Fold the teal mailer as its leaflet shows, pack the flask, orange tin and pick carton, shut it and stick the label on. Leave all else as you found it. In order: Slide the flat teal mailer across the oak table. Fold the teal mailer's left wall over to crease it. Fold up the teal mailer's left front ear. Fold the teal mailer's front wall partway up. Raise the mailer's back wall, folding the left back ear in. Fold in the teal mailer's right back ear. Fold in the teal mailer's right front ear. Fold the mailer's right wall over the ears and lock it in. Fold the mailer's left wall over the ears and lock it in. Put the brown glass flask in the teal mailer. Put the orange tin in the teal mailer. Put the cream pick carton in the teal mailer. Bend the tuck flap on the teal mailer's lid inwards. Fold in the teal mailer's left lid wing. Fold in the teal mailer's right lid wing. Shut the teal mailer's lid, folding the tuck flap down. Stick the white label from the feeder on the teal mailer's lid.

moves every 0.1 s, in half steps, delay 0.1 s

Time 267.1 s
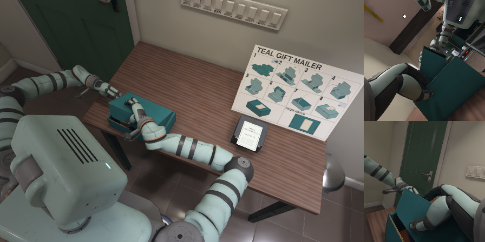C561 R449689364435569532499457590059t513503604i517574605m504575604e547674302 L434703388569565470441576529014t513474605i518447606m503447605e357659357

Li500502499
Rt497503500m499498501
hold
R499508501500496500500
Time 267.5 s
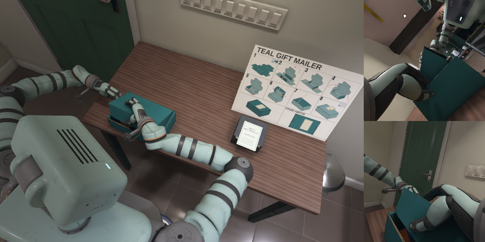C561 R449690364435569533500457590059t512503604i517574605m504575605e547674302 L434703388569565470441576529014t513474605i518448605m503447605e357659357

R497514500503496500500
R496518499500496500500t498503501
R496520499494496503500m500496501
R496520499489496506500
